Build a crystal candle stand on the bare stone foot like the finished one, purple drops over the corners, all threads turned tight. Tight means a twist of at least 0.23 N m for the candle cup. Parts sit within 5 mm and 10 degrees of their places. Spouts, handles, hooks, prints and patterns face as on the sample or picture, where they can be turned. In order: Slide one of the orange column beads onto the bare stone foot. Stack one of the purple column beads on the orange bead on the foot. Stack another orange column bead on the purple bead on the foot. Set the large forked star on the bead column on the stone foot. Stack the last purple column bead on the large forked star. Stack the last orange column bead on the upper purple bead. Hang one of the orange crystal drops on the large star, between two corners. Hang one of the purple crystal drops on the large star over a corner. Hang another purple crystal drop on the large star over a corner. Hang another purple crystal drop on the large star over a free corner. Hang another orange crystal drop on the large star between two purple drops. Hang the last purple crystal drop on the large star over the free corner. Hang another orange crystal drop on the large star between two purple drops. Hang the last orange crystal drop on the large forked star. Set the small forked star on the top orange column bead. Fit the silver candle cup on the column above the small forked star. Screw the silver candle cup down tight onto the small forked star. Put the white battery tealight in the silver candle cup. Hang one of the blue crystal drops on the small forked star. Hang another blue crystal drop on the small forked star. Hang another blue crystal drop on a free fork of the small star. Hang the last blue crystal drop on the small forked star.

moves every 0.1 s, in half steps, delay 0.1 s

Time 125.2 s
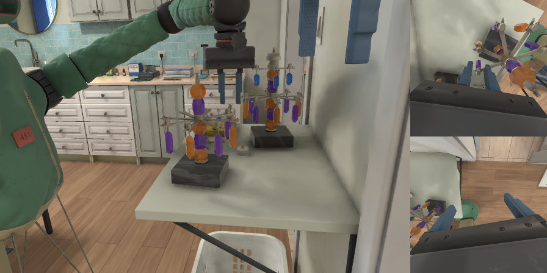C519 R536511342500600500510500400110e421459287 L513543433500600500400500508026e464486553

L488514609e467528584
L488514609e462530584
L491514609e459528581
L494516609e460532577
L498520609e458536576
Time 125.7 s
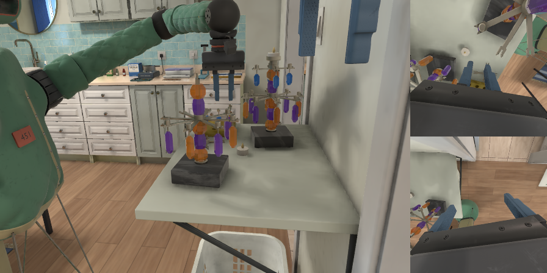C519 R536511342500600500510500400110e421459286 L511547458500600500400500508026e455490572

L502522610e459540571
L505524610e457538567
L509524605e460538560
L513528603500500500500e460538555
L516532605e461540551
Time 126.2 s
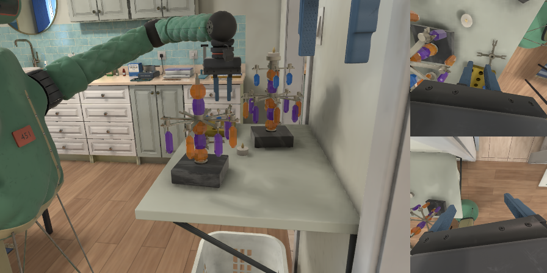C519 R536511342500600500510500400110e421459286 L512554488500600500400500508026e440501594

L519532604e462538546
L518530599e466536540
L515526585e472528532
L511522567
L506510539
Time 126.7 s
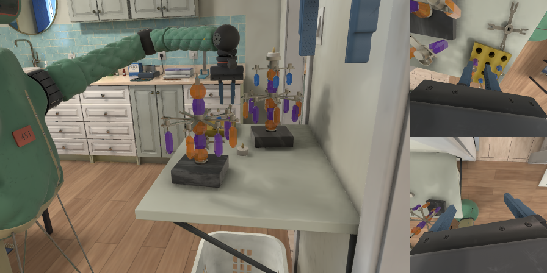C519 R536511342500600500510500400110e421459286 L517562512500600500400500508026e430508605

L503504520
L501500508
hold
hold
hold
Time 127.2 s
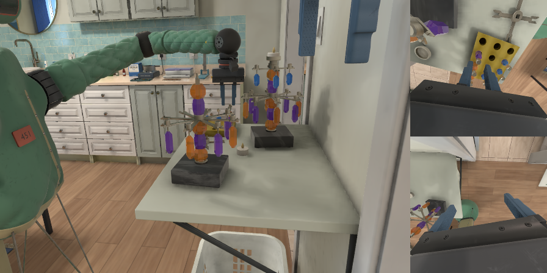C519 R536511342500600500510500400110e421459286 L518564517500600500400500508026e429509606

hold
hold
hold
L498498499
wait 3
L498506499
L498514499
L498522499
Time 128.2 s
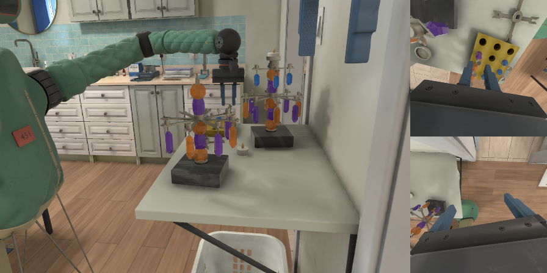C519 R536511342500600500510500400110e421459286 L518565516500600500400500508026e429510606

L498524499
L497518500
L497508500
hold
hold
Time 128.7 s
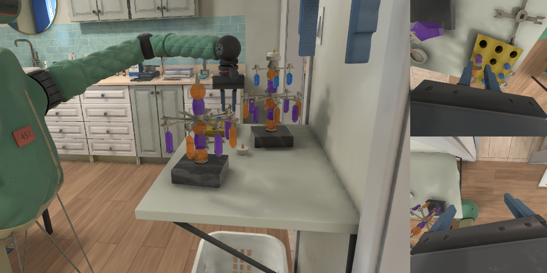C519 R536511342500600500510500400110e421459286 L518570516500600500400500508026e430512606

L499498502500500500483
hold
hold
L497498500
hold
hold
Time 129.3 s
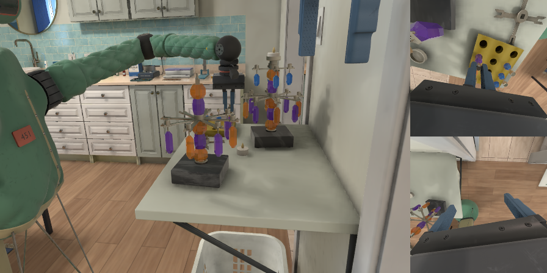C519 R536511342500600500510500400110e421459286 L518570516500600500400500508012e430512606

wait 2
L497484500
L497468500
L497448500498502499500
L495438497e505478489
L487446481500502500500e512476484
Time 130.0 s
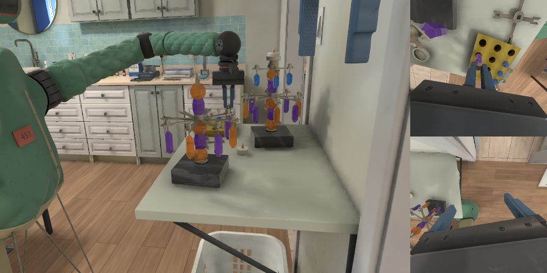C519 R536511342500600500510500400110e421459286 L518563516500600499400500509012e429509606

L474464457e520478480
L460480432500504500500e525482476
L448484414500504500500
L439486403500504500500
L437482396500504500500
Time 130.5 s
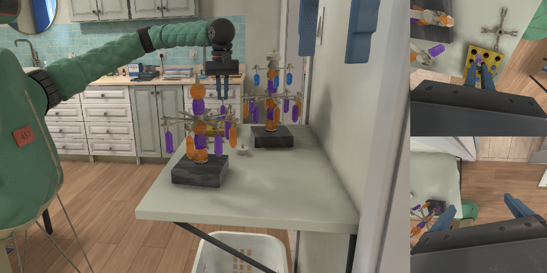C519 R536511342500600500510500400110e421459286 L510556501500600500401500511012e433503600

L437482396500504500500e544472453
L437482399500504500500e544468448
L439482400499504502500e546472447
L439484400499504502500e546472442
L439484400499504502500e548472436
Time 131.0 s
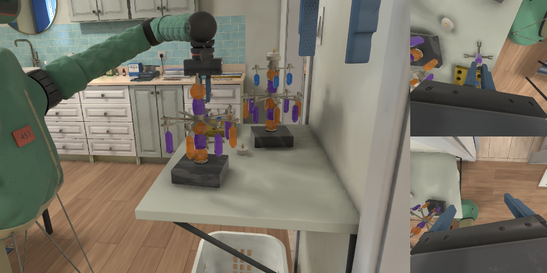C519 R536511342500600500510500400110e421459286 L496552477500600500401500514012e441495591

L441484404498504499500e545470434
L447484416
L454486430500502500500
L470490456499502502500
L483496476
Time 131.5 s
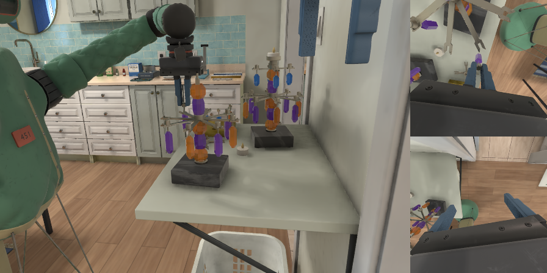C519 R536511342500600500510500400110e421459286 L481549452500600501402500517012e452486574

L493498493
L495496497
hold
hold
hold
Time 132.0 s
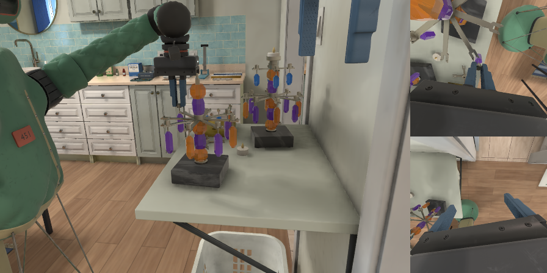C519 R536511342500600500510500400110e421459286 L480548450500600500402500518012e452486573

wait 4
L498498503
hold
hold
hold
L499498494
L504500488500498497500
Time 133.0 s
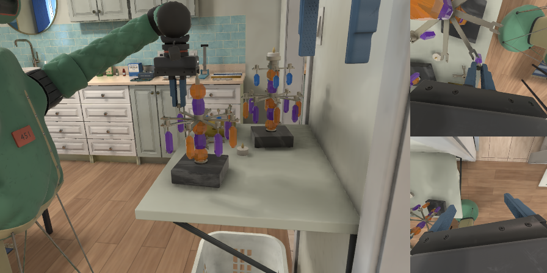C519 R536511342500600500510500400110e421459286 L480548450500600500402500518012e452486573

L508500481
L510500480
L510500480e518502478
L509502484e516502477
L504502491
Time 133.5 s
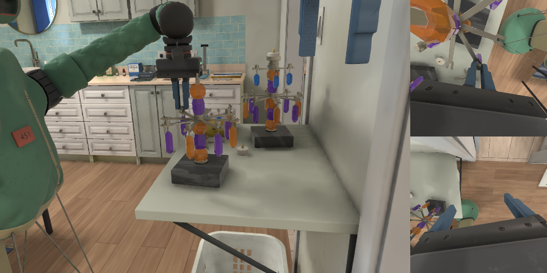C519 R536511342500600500510500400110e421459286 L483549444501600500401501517012e455485567

L500504497500500500514
hold
hold
hold
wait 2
L498484503
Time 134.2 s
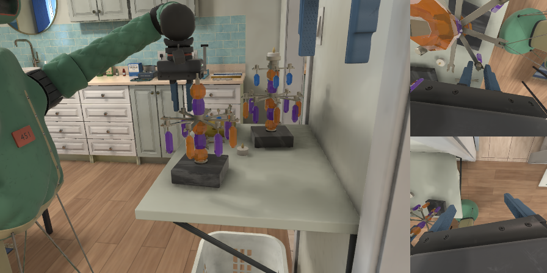C519 R536511342500600500510500400110e421459286 L483550444500600500401500517026e456486567

L499472504
L502462514
L507462527
L520482551e482512536
L530504575e478528551
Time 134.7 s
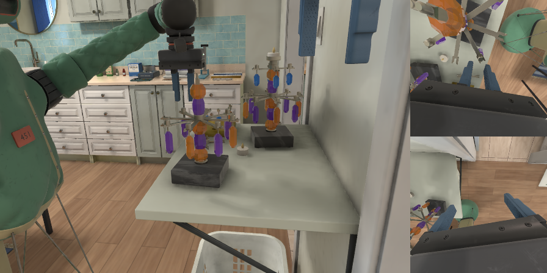C519 R536511342500600500510500400110e421459286 L485543447501600500401501517026e454484569

L538520594e473540562
L542524599e471544565
L544526603e467546563
L541524601e468544558
L541522601e468546556
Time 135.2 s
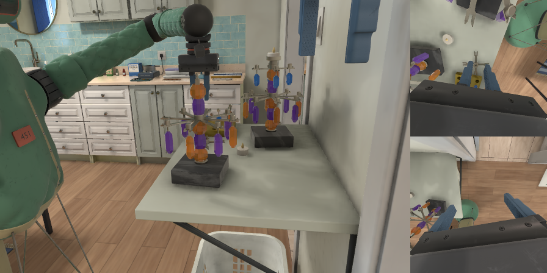C519 R536511342500600500510500400110e421459286 L496550474500600499401500517026e443494588

L543522602e468544551
L542526604e467542546
L543524602e468536541
L543524602e470536538
L543524602e473536535
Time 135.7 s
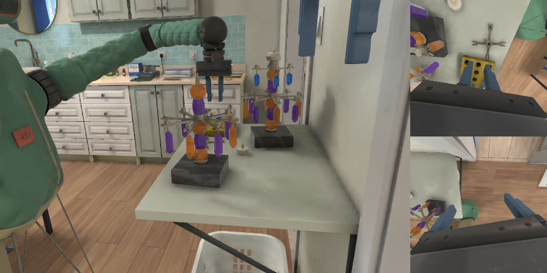C519 R536511342500600500510500400110e421459286 L508556500500600499401500517026e432504602

L542526604e476538530
L541524598e477530525
L536520587
L529516570
L519508546
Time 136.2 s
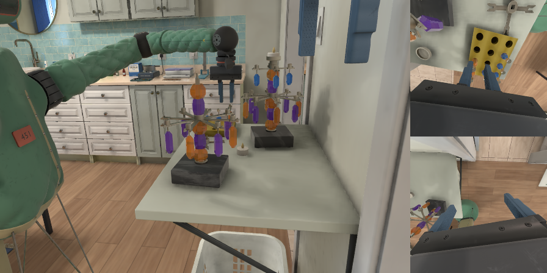C519 R536511342500600500510500400110e421459286 L518563523500600499401500517026e425511609

L510504524
L503498510
L499498504
hold
L499498502
hold
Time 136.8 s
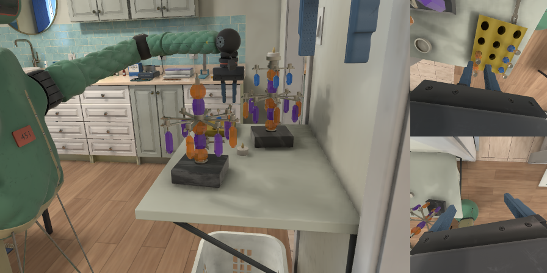C519 R536511342500600500510500400110e421459286 L520564526500600500401500517026e424512610

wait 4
L498496499
hold
L498496499
hold
hold
L498506499
L498514499
L498524499
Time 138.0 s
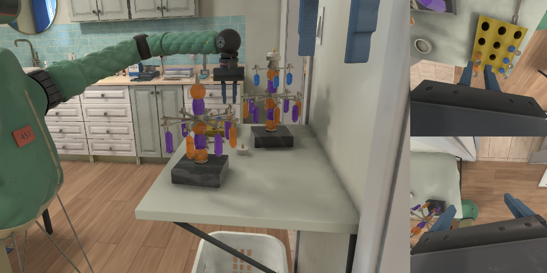C519 R536511342500600500510500400110e421459286 L520565526500600500401501517026e424513610

L498524499502500501500
L497518500
L497508500
hold
hold
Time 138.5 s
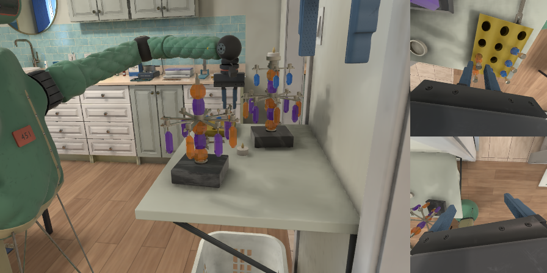C519 R536511342500600500510500400110e421459286 L520570526500600501401500517026e425514610

L498496499500500500484
L498498499
hold
hold
hold
